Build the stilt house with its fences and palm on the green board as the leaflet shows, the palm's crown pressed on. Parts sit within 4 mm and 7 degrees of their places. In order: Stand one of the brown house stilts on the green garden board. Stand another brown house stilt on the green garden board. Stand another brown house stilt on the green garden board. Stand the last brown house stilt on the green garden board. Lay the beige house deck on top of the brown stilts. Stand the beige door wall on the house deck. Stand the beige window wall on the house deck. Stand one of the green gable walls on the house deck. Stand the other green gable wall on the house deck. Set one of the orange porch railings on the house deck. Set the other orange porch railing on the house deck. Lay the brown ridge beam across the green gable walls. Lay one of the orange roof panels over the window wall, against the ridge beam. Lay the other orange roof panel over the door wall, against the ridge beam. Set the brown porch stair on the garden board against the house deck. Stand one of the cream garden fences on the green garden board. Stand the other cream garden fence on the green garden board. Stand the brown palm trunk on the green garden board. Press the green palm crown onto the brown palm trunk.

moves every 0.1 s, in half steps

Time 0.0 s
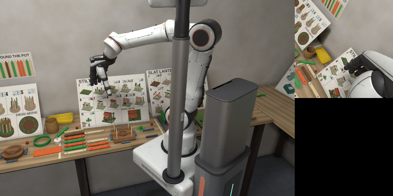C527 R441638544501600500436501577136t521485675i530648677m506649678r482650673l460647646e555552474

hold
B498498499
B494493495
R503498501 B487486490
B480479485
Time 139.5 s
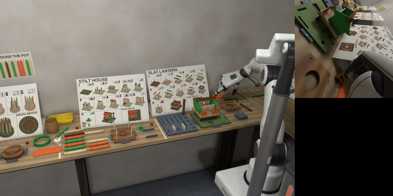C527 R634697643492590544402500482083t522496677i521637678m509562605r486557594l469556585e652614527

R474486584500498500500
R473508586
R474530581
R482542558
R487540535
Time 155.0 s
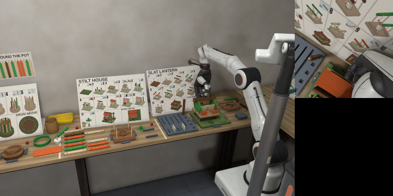C527 R590685601517567428482574564032t523530658i522603660m509562605r486557591l469555584e623618529

R497488506r500500503
R487470519503500501500
R465460511506500503500
R435460479516500507500
R418462452521502509500
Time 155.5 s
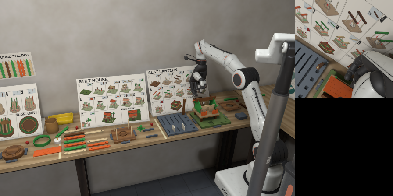C527 R579677601514573433479568570032t523530658i523603660m509562605r486557593l470555584e621618528

R412460442524502510500
R412464446522502511500
R410466447523502512500
R410470445523504512500
R409474444522504511500
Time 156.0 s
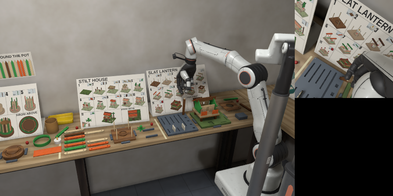C527 R554669588506586450476550583032t523530658i523603660m509562605r486557593l470555584e620606509

R409482444519502510500
R410488445519502510500
R409494444519504510500
R409496444518504511500
R409496444518502511500
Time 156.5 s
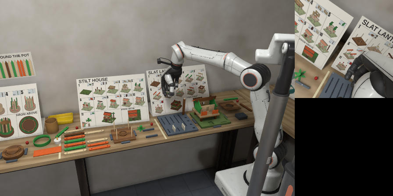C527 R528668574499594466475533591032t523530658i523603660m509562605r486557593l470555584e618602497

R410496445518502511500
R410498445518504511500
R409498444517504509500
R411498444517504509500
R410498445517502509500
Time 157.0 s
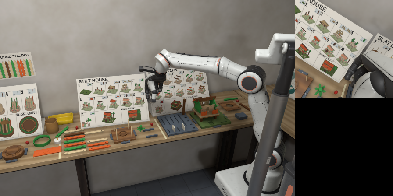C527 R502668560491598482476515596032t523530658i523603660m509562605r486557593l470555584e612603491

R410500445517502509500
R410504445517504509500
R410514447514502508500
R412524451510502506500
R416536453506502506500
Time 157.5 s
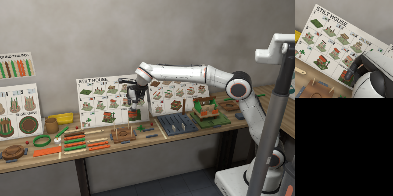C527 R476672547486599495478501597032t523530658i523603660m509562605r486557593l470555584e598608488

R419546454503500505500
R421554457
R422556459
R424558458
R425556460
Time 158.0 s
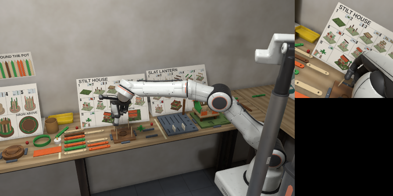C527 R453687536485599496477500597032t523530658i523603660m509562605r486557593l470555584e579622487

R434550464
R449538471
R470520483
R487508493
R500500500
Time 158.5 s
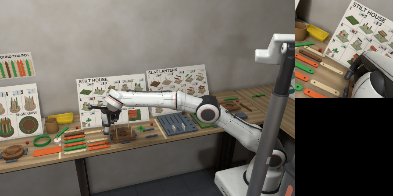C527 R443695530484599496477500597032t523530658i523603660m509562605r486557593l470555584e568635485

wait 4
R503496501
hold
R503496501
hold
hold
hold
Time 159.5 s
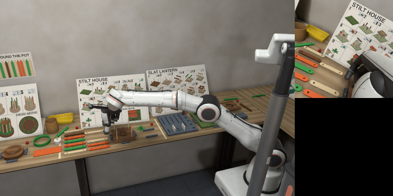C527 R443695531484599496477500597032t523530658i523603660m509562605r486557593l470555584e569635486

R502498499 B500506500
B500517500
B500530500
B500540500
B500548500
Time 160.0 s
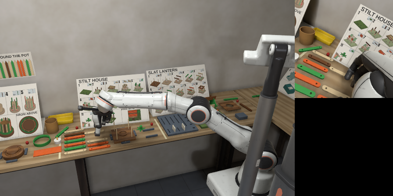C527 R429695526484599496477500597032t523530658i523603660m509562605r486557593l470555584e557635482

B500556500
B500561500
B500564499
B500565499
B500563500
